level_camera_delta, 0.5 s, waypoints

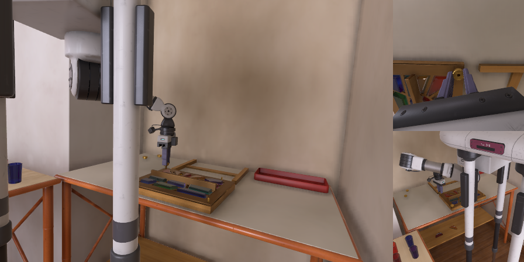R -121 237 949, 0 100 0, 20 0 98, 23. Base. Camera 297, 1 10 100, 100 -6 0

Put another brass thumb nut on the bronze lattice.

R500511500500500500477 B500500500
